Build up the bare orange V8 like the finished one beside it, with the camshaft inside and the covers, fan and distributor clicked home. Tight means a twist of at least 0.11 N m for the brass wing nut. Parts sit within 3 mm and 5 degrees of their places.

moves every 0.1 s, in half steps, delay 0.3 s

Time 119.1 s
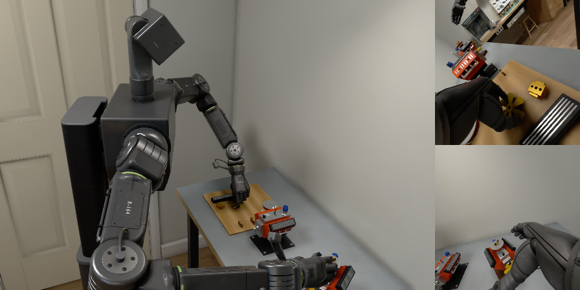C527 R553665429499558581600499502081t512479597i517601598m503601598r489601596l477596579e458628379 L523728576500600500475500597015t513480604i513441605m505463561r492466554l482467549e479631630

L499500502501500498500m500500497r500500498l501499498
Lt500492499r500500498l500500498
Lt500491498i501507498m500500498r500500498
Li501508498m500500498r500499498l500500498
hold
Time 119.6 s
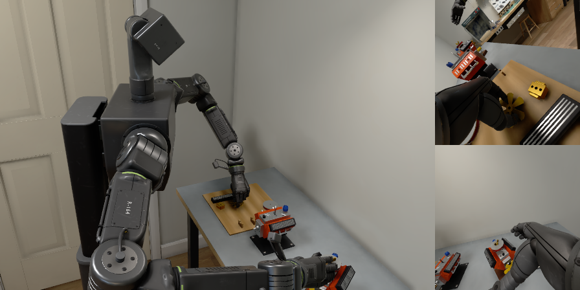C527 R553665429499558581600499502081t512479597i517601598m503601598r489601596l477596579e458628379 L523728576500600500476500597012t513478604i513444605m505463557r492466551l483466546e479631630

hold
L498498499m500499498r500499499l500499499
L498484499
L497468501
L497456501t501495499i501505499r499499499
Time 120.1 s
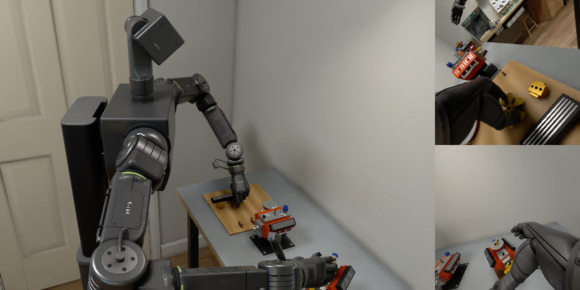C527 R553665429499558581600499502081t512479597i517601598m503601598r489601596l477596579e458628379 L523728576501600500475500597011t513477604i513444605m505463554r492465548l482466544e479631631

L497454501t501495499m500500501r500499500l500500501
L498466499
hold
Lm500501502r500501501
hold
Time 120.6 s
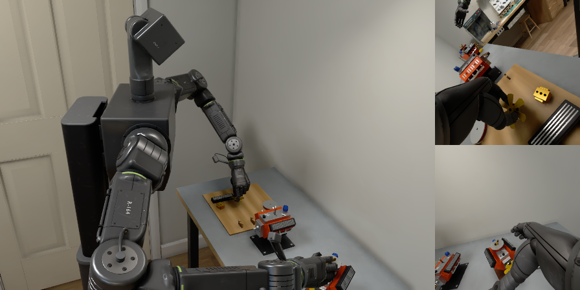C527 R553665429499558581600499502081t512479597i517601598m503601598r489601596l477596579e458628379 L523721576501600500475500597009t513476604i513446604m505462553r492464547l482465543e477627632

hold
hold
Le493508501
Le484518502
Le477522503
Le473528501
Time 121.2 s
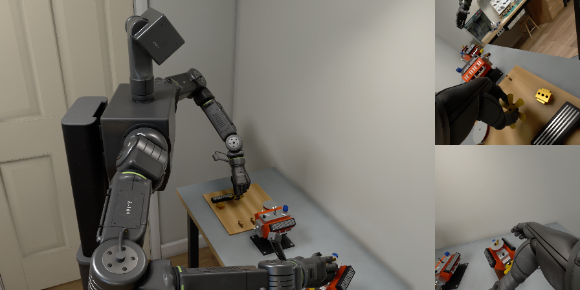C527 R553665429499558581600499502081t512479597i517601598m503601598r489601596l477596579e458628379 L523720576501600500475500597009t513476604i513446604m505463555r492465549l482465544e476626633

Le473528501
Le474528499
Le477528498
Le475528498
Le473532497
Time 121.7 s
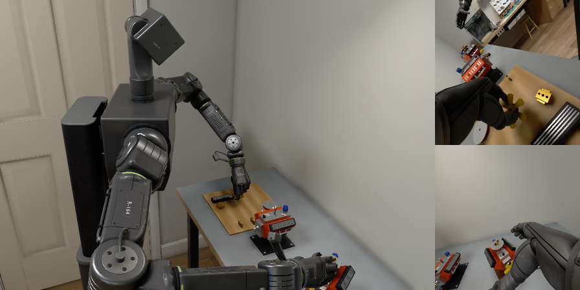C527 R553665429499558581600499502081t512479597i517601598m503601598r489601596l477596579e458628379 L523720576501600500476500597008t513476604i513446604m505463555r492465549l482465544e471631633

Le472534494
Le473536492
Le469540491
Le466546487
Le462554481
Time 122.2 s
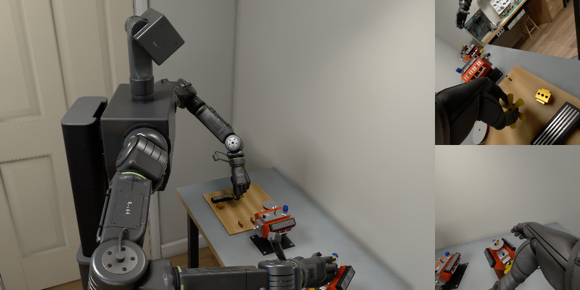C527 R553665429499558581600499502081t512479597i517601598m503601598r489601596l477596579e458628379 L523720576500600500476500597008t513476604i513446604m505463555r492465549l482465544e466638632

Le465550480
hold
hold
hold
hold
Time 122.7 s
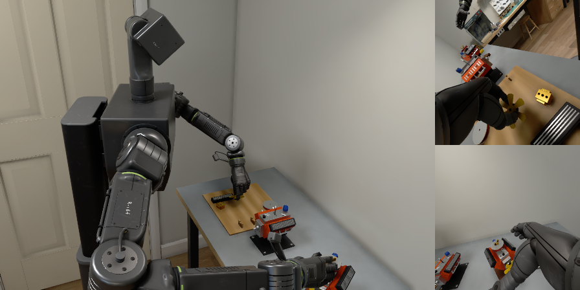C527 R553665429499558581600499502081t512479597i517601598m503601598r489601596l477596579e458628379 L523720575500600500476500597008t513476604i513446604m505463555r492465549l482465544e458648629

L499488493502500495500
L497478483509500489500
L496478461519500478500
L494486440529502465500
L493492422536502455500
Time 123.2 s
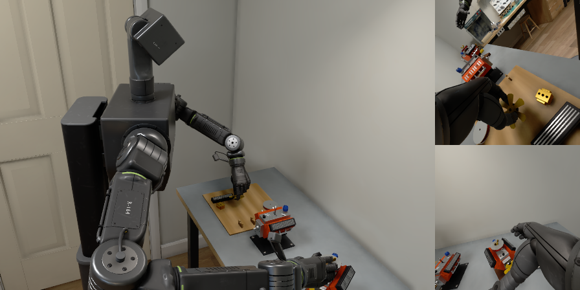C527 R553665429499558581600499502081t512479597i517601598m503601598r489601596l477596579e458628379 L523719575501600500475500597008t513476604i513446604m505463555r492465549l482465544e457649629

L494494414540502450500e475582452
L498494411541500446500
L499494414542500444500
L498494416542500444500
L498496416541500446500
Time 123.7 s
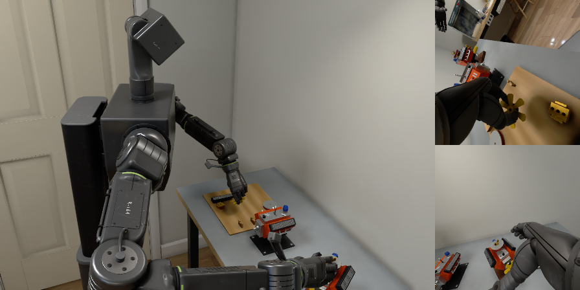C527 R553665429499558581600499502081t512479597i517601598m503601598r489601596l477596579e458628379 L522717563526594521475485596008t513476604i513446604m505463555r492465549l482465544e455654626

L498498416543500447500
L498500416543500447500
L496502415546500446500
L496502415545500448500
L496502415545502448500
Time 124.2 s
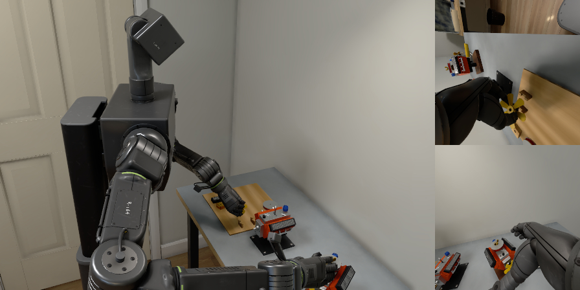C527 R553665429499558581600499502081t512479597i517601598m503601598r489601596l477596579e458627379 L524715545559566547465468588008t513476604i513446604m505463555r492465549l482465544e447677604

L498502416543502447500
L500502417543502447500
L503502420542502449500
L511500437537504455500
L518498455528504467500
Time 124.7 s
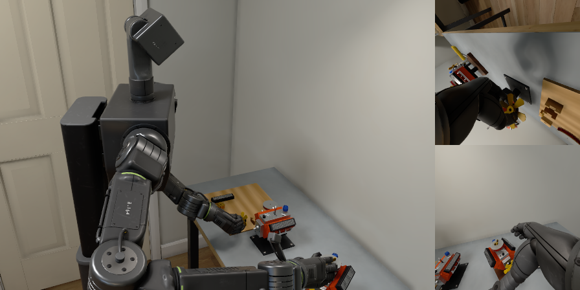C527 R553665429499558581600499502081t512479597i517601598m503601598r489601596l477596579e458627379 L524714527576520562449457575008t513476604i513446604m505463555r492465549l482465544e442688580

L525498483515502481500
L526498501
L518500508502500496500
hold
hold
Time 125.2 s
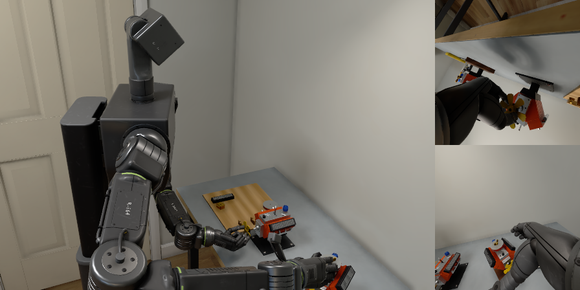C527 R553665429499558581600499502081t512479597i517601598m503601598r489601596l477596579e458627379 L527713514577480561437457565008t513476604i513446604m505463555r492465549l482465544e448691566

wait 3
L498500504
hold
hold
L497498503
hold
hold
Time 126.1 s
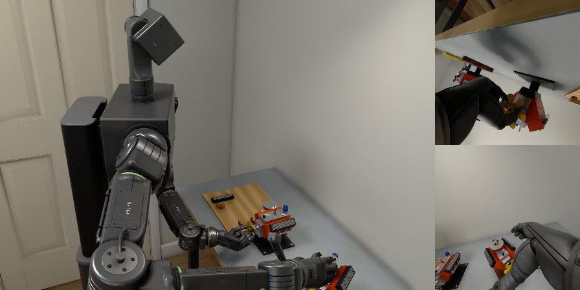C527 R553665429499558581600499502081t512479597i517601598m503601598r489601596l477596579e458627379 L530713515576479561437458565008t513476604i513446604m505463555r492465549l482465544e449691566

hold
L502502505
L506502507501498498500
L509502509
L509500509
L510500507
L510500507
Lt501496499i500504499
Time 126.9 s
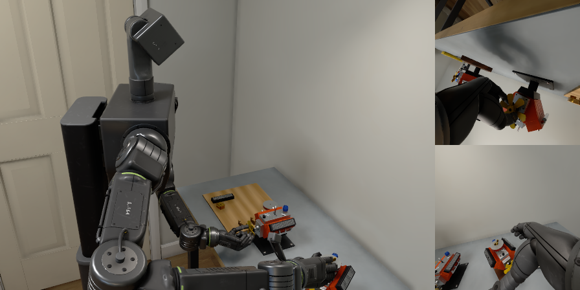C527 R553665429499558581600499502081t512479597i517601598m503601598r489601596l477596579e458627379 L530713516576478561436458564008t513476604i513446604m505463555r492465549l482465544e450691566

Lt501498500i500502500r500500501l501501501
Lm500500501
Lt500497500r500500502l500501502
Li500503499m500500502l500500501
hold
